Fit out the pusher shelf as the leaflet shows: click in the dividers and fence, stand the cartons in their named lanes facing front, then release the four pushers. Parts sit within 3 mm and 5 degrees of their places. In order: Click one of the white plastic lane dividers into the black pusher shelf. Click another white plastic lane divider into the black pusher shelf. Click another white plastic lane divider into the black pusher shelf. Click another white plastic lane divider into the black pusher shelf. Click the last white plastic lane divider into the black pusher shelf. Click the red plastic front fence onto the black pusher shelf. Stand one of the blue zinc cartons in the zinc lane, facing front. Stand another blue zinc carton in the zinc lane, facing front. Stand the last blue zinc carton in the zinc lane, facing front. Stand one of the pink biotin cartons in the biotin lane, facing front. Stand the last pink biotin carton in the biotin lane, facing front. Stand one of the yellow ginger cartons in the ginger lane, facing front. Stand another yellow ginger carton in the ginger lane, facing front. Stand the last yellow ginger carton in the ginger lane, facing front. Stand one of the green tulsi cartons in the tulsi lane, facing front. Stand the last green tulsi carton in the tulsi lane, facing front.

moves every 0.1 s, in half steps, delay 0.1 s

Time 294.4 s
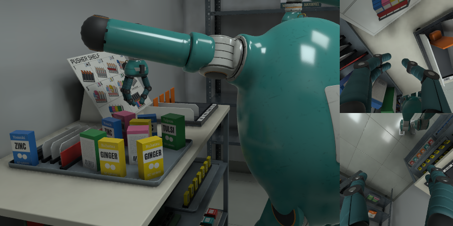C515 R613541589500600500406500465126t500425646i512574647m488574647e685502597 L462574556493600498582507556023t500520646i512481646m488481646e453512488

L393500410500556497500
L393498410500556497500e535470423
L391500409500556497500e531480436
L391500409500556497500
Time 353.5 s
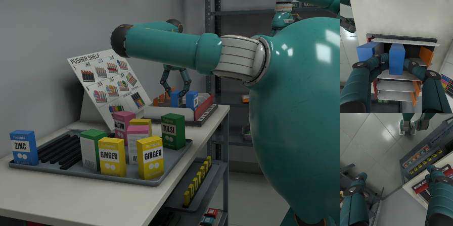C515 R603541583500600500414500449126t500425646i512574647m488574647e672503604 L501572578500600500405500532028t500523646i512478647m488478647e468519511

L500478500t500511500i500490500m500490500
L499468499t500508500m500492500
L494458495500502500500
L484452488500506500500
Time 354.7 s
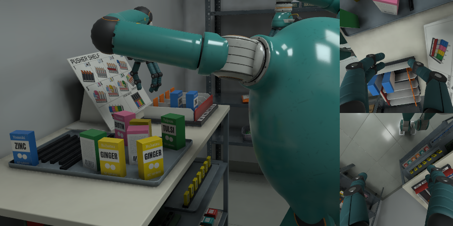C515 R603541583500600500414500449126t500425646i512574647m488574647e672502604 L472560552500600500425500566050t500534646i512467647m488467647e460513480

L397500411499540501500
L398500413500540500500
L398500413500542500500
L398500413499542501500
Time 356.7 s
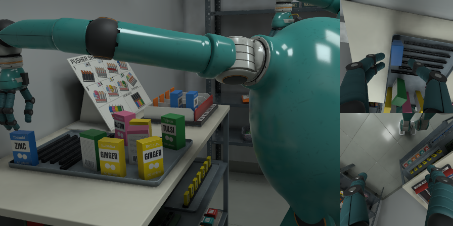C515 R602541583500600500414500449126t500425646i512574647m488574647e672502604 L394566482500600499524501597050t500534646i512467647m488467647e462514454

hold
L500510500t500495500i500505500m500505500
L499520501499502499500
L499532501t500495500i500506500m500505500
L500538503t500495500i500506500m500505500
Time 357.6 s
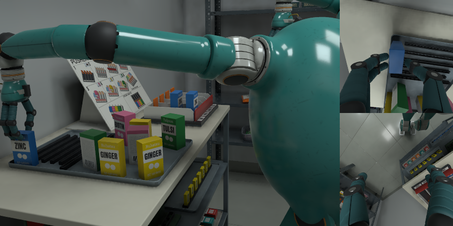C515 R602541583500600500414500449126t500425646i512574647m488574647e672502604 L394575482500600498524501597032t500525646i512476647m488475647e462516454

Lt500495500i500502500m500505500
L500498500t500500499m500502500
L500486500t500495498i500505498m500503498
L501468501t500491497i500508497m500506498
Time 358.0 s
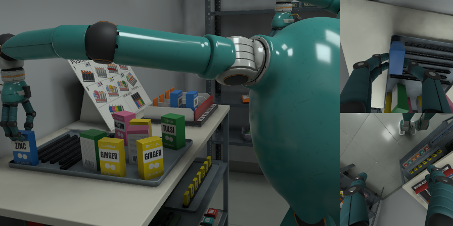C515 R602541583500600500414500449126t500425646i512574647m488574647e672502604 L394575482500600498525501597028t500523646i512479647m488478647e462516454

L505438507500496500500t500487496i500510497m500508497
L513412515500492500500
L531396534500486500500t500489496
L551396554500476497500
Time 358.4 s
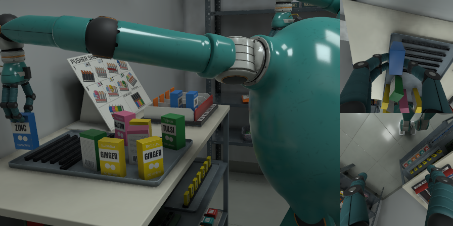C515 R602541583500600500414500449126t500425646i512574647m488574647e672502604 L395563484500600499522501598025t500522645i512480647m488479646e462513454

L571420573500466497500m500508498
L585448588498462496500
L592474595500458494500
L595490600501456496500
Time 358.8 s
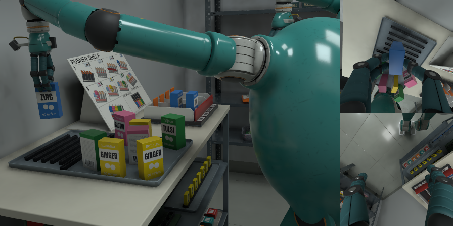C515 R603541583500600500414500449126t500425646i512574647m488574647e672502604 L412545501502600499495501600025t500521645i512480647m488479646e463509455

L594500596501456496500e497496519
L594502596503458494500e494498527
L594500596503458494500e493498537
L595502598503456494500
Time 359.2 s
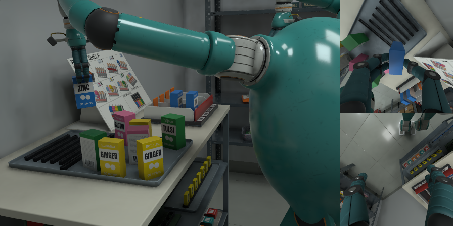C515 R603541583500600500414500449126t500425646i512574647m488574647e672502604 L432544522504600501464500593025t500521645i512480647m488479646e463509459

L595500598503456494500
L595500598504456496500
L594500596504456496500
L594500596504456496500
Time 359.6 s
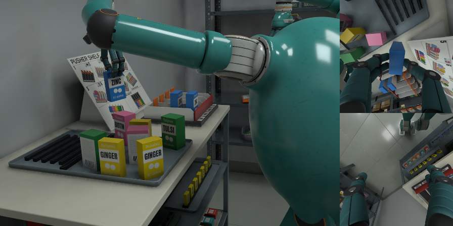C515 R602541583500600500414500449126t500425646i512574647m488574647e672502604 L452544544506600505436500577025t500521645i512480647m488479647e461509470

L596500596504456496500
L595500595504456496500
L591500591504458498500e515494581
L583502584504462498500e521488578
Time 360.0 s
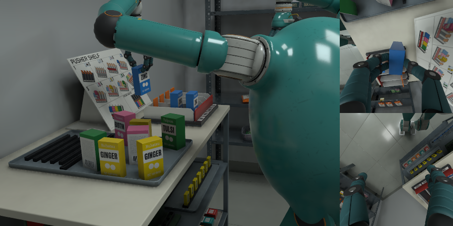C515 R602541583500600500414500449126t500425646i512574647m488574647e672502604 L472544565506599510415500552025t500521645i512480647m488479647e462510487

L567512566504470498500
L545526546503478497500
L522542523501488499500
L509552508
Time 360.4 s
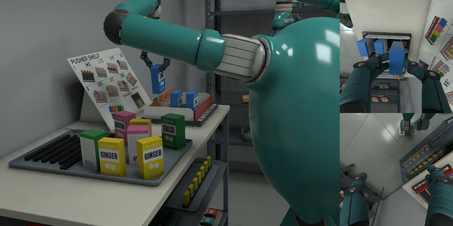C515 R603541583500600500414500449126t500425646i512574647m488574647e672502604 L484547578504599513406499535025t500521645i512480647m488479647e465509501

L501542501
L500526500
L500512500
hold
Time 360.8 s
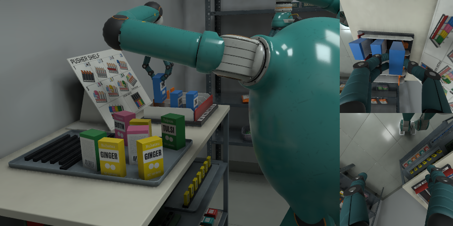C515 R602541583500600500414500449126t500425646i512574647m488574647e672502604 L485556579504599513406499534025t500521645i512480647m488479647e465513501

hold
hold
L502506504500498497500
L502512507
L502516507499498499500
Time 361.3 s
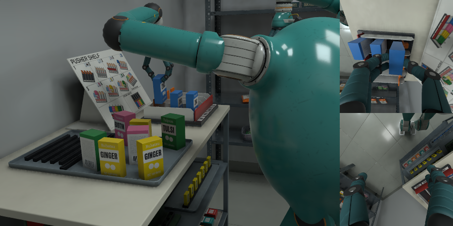C515 R603541583500600500414500449126t500425646i512574647m488574647e672502604 L485557580505599513406500533025t500521645i512480647m488479647e465513501

L502516504499498499500
L498514496
L495512490
L500524500492500503500
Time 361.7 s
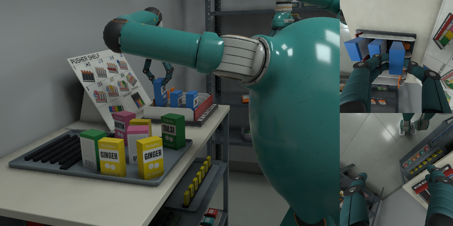C515 R603541583500600500414500449126t500425646i512574647m488574647e672502604 L485561580505599512405501532025t500521645i512480647m488479647e464515502

L506540517485500505500
L508548521482500505500
L505544515485500505500
L503532506490500505500
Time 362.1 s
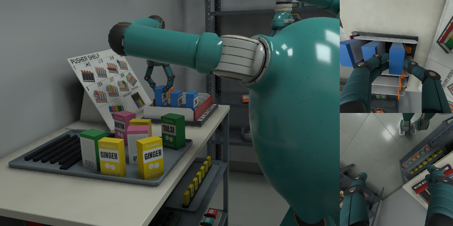C515 R603541584500600500414500449126t500425646i512574647m488574647e672502604 L486569582503600502405502532025t500521645i512480647m488479647e467518509

L501518501
hold
hold
hold
L500504500t500495499i500505499m500504499
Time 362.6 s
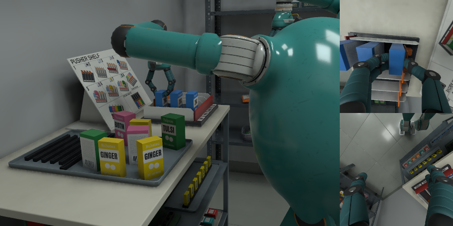C515 R603541583500600500414500449126t500425646i512574647m488574647e672502604 L486572583501600499405501532025t500521645i512479647m488479646e468519512

L500506500t500501500i500501500m500501500
L500504500t500502500i500498500m500498500
Lt500503500i500497500m500497500
L499498501t500503500i500496500m500496500
L500488500t500508500i500491500m500492500
L500476500t500515500i500484500m500485500
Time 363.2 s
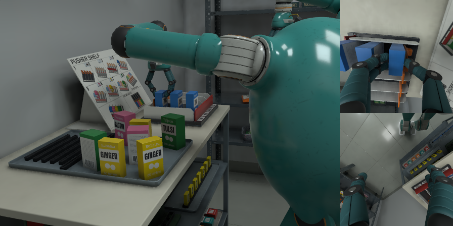C515 R602541583500600500414500449126t500425646i512574647m488574647e672503604 L486572583501600499405501532031t500525645i512477647m488476647e468519512

L499470499t500520500i500480500m500480500
L499462499500502500500
L497460494500504500500
L488472478500510500500
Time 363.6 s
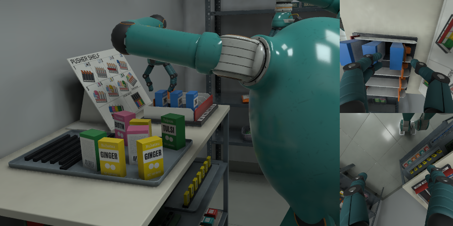C515 R603541583500600500414500449126t500425646i512574647m488574647e672502604 L486566583501600499405501532067t500543645i512458647m488458647e468517512

L478490456500518500500
L463498428500530500500
L449500405500540500500
L441500389500546500500
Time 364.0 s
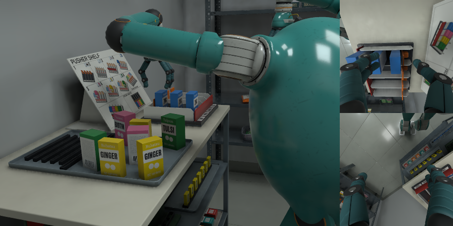C515 R603541583500600500414500449126t500425646i512574647m488574647e672502604 L483562576501600499409501542074t500546645i512455647m488455647e465515502

L439500382500548500500e480486374
L438500381500550500500e491482373
L438500384500550500500e504480377
L438500381500550500500
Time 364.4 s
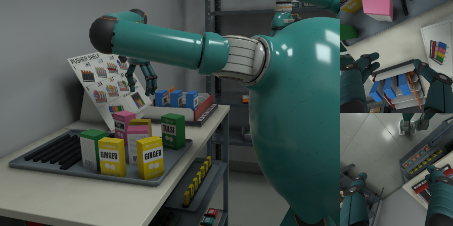C515 R602541583500600500414500449126t500425646i512574647m488574647e672503604 L469562548500600499432500573074t500546645i512455647m488455647e460512476

L438498381500550500500
L438502381499550499500
L437500383500552500500
L438500384500552500500
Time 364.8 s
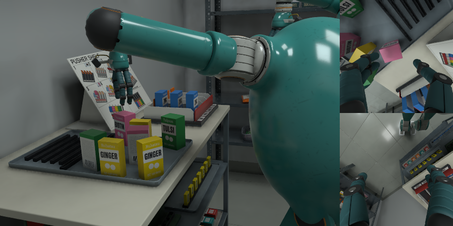C515 R602541583500600500414500449126t500425646i512574647m488574647e672502604 L457563525500600499460500591074t500546645i512455647m488455647e465508449

L439498382499550501500
L439498382499550501500e551482430
L438500384500550500500e547488440
L444500395500546500500e539492454
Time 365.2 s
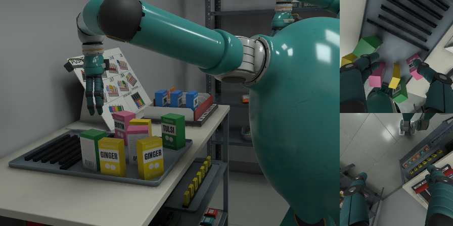C515 R603541583500600500414500449126t500425646i512574647m488574647e672502604 L442562496499600499501501600074t500546645i512455647m488455647e477502431

L453500412500538500500e531494469
L467500438500528500500e520498481
L480500463499518501500
L491498483499508501500
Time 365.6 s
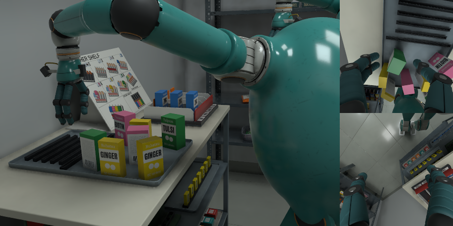C515 R603541583500600500414500449126t500425646i512574647m488574647e672503604 L433563476500600500529500596074t500546645i512455647m488455647e484501423

hold
hold
hold
hold
hold
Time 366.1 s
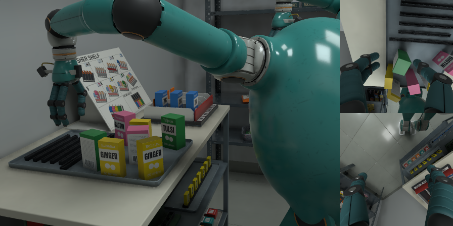C515 R603541583500600500414500449126t500425646i512574647m488574647e672503604 L432562474499600499532501595074t500546645i512455647m488455647e484501423

B501498502
B503493505
B506488509
B508484513
B510480516
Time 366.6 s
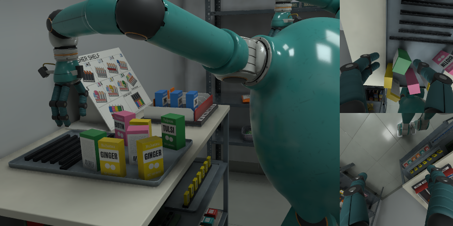C515 R603541585500600501415500447126t500425646i512574647m488574647e671503607 L433563474499600499531501595074t500546645i512455647m488455647e487501424

L500500500 B512476519
B514472522
B515469524
B516467526
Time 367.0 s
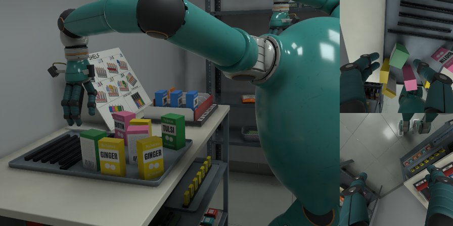C515 R603541595500600501418500443126t500425646i512574647m488574647e671503621 L441563474499600499525501597074t500546645i512455647m488455647e497501427

B517465528
B518464528
B519463529
B518463529
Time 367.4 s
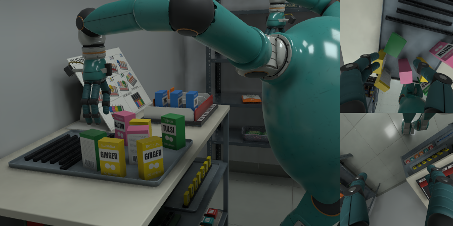C515 R604541610500600500423500436126t500425646i512574647m488574647e669503641 L452562476499600499517501599074t500546645i512455647m488455647e512501433

B518464529
B517466528
B517467526
B515470524
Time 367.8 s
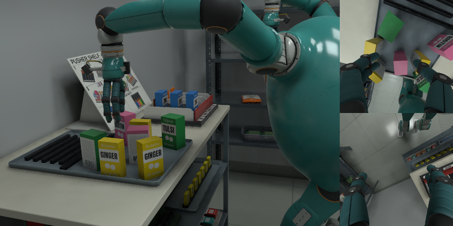C515 R603541625500600500429500430126t500425646i512574647m488574647e665503661 L463562478499600499508501600074t500546645i512455647m488455647e526501441

B513473522
B512476519
B510480516
B508484513
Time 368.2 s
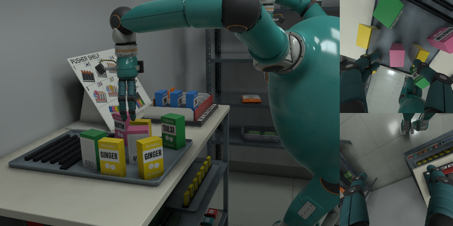C515 R601541636500600500434500425126t500425646i512574647m488574647e660503677 L471562481499600499502501600074t500546645i512455647m488455647e537501447

B505488509
B503493505
hold
hold
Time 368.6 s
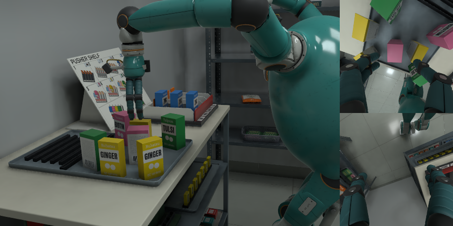C515 R600541642500600500436500423126t500425646i512574647m488574647e658503684 L475562482500600499499501600074t500546645i512455647m488455647e542501451

L497508497t500498500i500501500m500502500
L500514497t500495500i500504500m500505500
L500518497
L498524496t500495500i500504500m500505500
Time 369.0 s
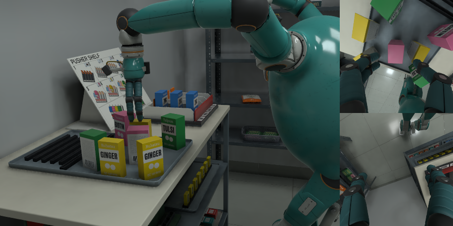C515 R600541641500600500436500423126t500425646i512574647m488574647e658503684 L475563482500600499499501600073t500545645i512455647m488455647e541501451

L497530494t500495500i500505500m500505500
L498534496t500495500i500505500m500505500
L501536499t500495500i500505500m500505500
L500536500t500495500i500505500m500505500
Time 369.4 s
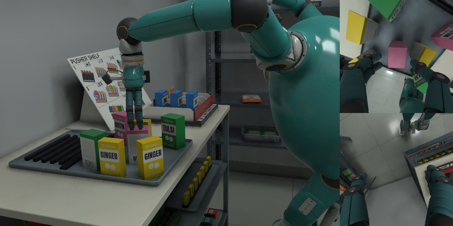C515 R600541641500600500436500423126t500425646i512574647m488574647e658503684 L474569481500600499499501600061t500539645i512460647m488461647e541501451

L500526500t500495500i500505500m500505500
L500514500t500495500i500506500m500505500
L500506500t500495500i500506500m500505500
Lt500495500i500506500m500505500
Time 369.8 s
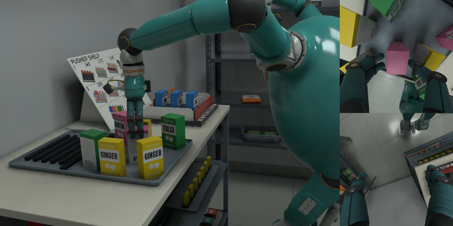C515 R600541641500600500436500423126t500425646i512574647m488574647e658503684 L474576481500600499499501600050t500534645i512466647m488467647e540501451

Lt500495500i500506500m500505500
L500496500t500501500i500502500m500505500
L500482500t500496499i500503499m500503499
L500464500t500491498i500506498m500505499
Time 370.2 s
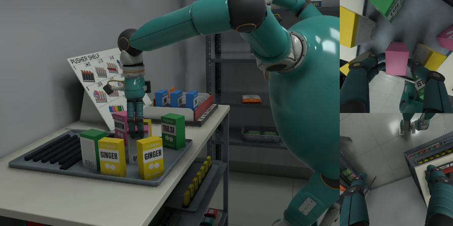C515 R600541641500600500436500423126t500425646i512574647m488574647e658503684 L474576481500600499499501600042t500531646i512471647m488471647e540501451

L500434500t500487497i500508498m500507498
L500404503i500508498e510500495
L505382515500506500500t500488497i500509498m500509498e501502499
L514380535501516499500e490502505
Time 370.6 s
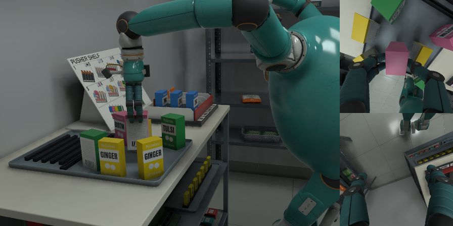C515 R600541641500600500436500423126t500425646i512574647m488574647e658503684 L474565481499600499499501600040t500529645i512472647m488472647e542501451

L527400565500532497500
L538428592498548496500
L548460614498558493500
L553484626498564493500
